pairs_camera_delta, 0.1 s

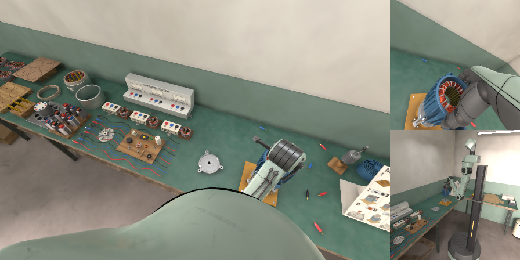R 334 136 707, -2 58 81, 84 -43 33, 110, tips 19 5 150, 28 135 141, 5 133 145, -16 126 144. Base. Head 19 54. Camera 923, 0 -58 -81

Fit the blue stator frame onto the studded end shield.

position x=-1 y=+9 z=+12 rotation rx=+0.3 ry=+0.1 rz=-0.1 grip=-15 thumb thumb_x=+2 thumb_y=+44 thumb_z=-4 index index_x=-2 index_y=-25 index_z=+6 middle middle_x=+1 middle_y=-17 middle_z=+2 ring ring_x=+0 ring_y=+6 ring_z=-2 | base forward=+0 left=+0 turn_left=+0.0 | head pan=-0.2 tilt=+0.0
